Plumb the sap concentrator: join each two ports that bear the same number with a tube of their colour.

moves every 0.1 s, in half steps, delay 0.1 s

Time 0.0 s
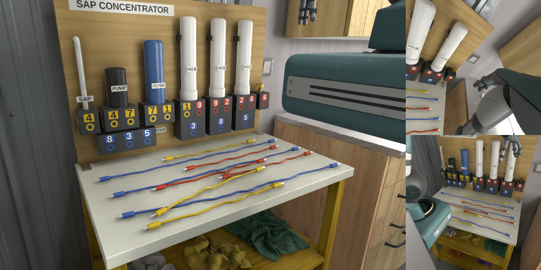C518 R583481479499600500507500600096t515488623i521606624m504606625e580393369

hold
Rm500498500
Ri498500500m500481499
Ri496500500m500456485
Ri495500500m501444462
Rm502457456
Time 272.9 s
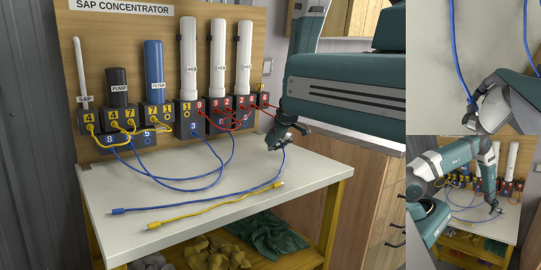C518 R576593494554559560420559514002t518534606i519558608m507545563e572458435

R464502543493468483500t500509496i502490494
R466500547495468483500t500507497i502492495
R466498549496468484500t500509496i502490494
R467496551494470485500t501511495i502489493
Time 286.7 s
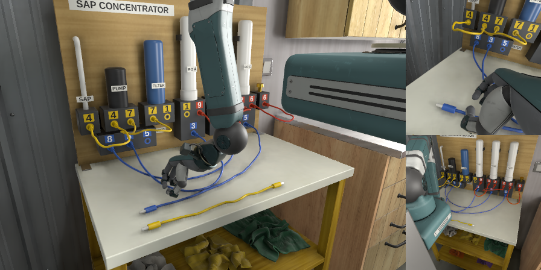C518 R477592402453585478458500591007t518531606i518563608m506543574e506462395

hold
R500500500500500500500
hold
R498500501
R492506497500498500500
R483516492500496500500
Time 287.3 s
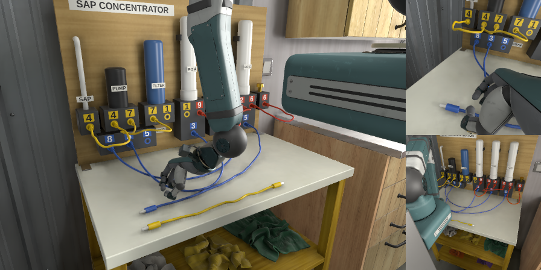C518 R476593401452585477457500590007t518531606i518563608m506543574e506462394

R475524487500494500500
R470530485500494500500
R473530488500494500500
R480528489500496500500
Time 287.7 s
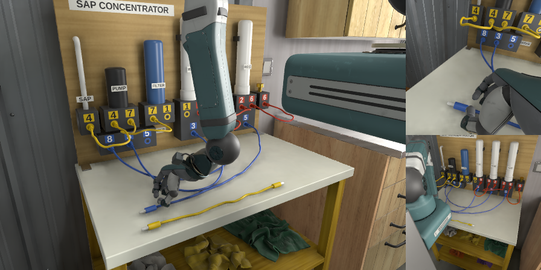C518 R470598399453585476454500589007t518531606i518563608m506543574e503468391

R488522492500496500500
R493516494
hold
hold
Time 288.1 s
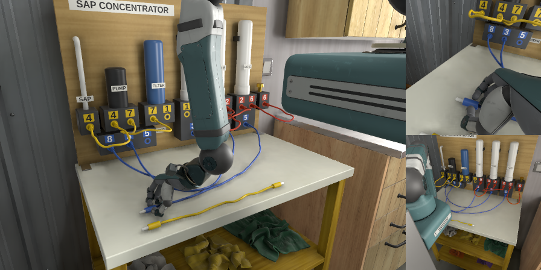C518 R468602397454585475452500588007t518531606i518563608m506543574e503471390

hold
Rm500501501
Rt500505500i500495500
hold
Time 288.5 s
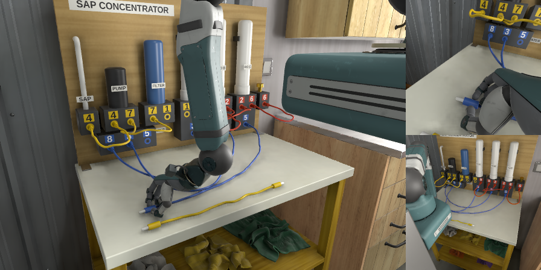C518 R468602397454585475452500588007t518531606i518563608m506543574e503471390

hold
R500502500t500499500i500499500
Rt500505497i501493497m500500498
Rt501511493i502487493m500500497
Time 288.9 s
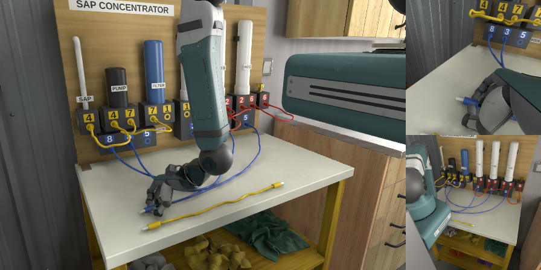C518 R468602397454585475452500588003t518534606i518559608m506544574e503472390

R500498500t502516491i504484490m500500497
R500486504498504501500t502516491m500500497
R499472509494508500500m500500497
R499464513487514501500i503485491m500500497
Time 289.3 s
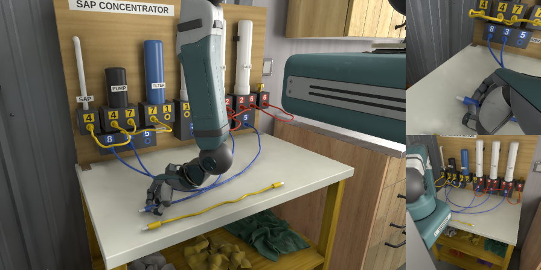C518 R468601398453585474453501588001t518535606i518558607m506544570e503468390

R502462521483520501500m500500497
R506468530481524501500t501511494i502488494m500500497
R510478539479528502500t500507496i501492496m500500497
R512488545479530502500t500506497m500500497
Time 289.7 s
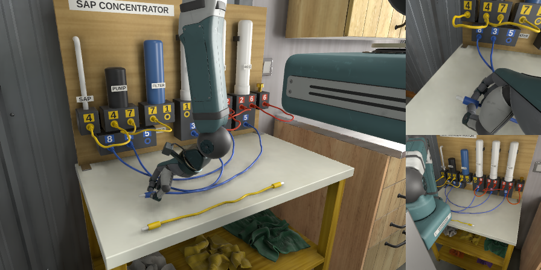C518 R468593403448581471467512594001t518535606i518558608m506544567e506461393

R513494547479530502500m500500497
R516500548481532501500t501507496
R516502548481532501500
R516504548482532503500t501508496m500501499
